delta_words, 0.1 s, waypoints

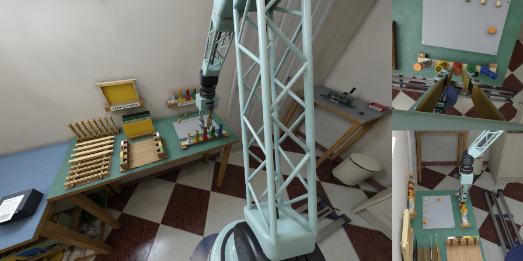R 67 581 708, 0 100 0, 93 0 37, 32. Camera 710, 0 66 75, 100 0 0

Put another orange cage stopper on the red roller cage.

R down 1 tipright 1 open 3
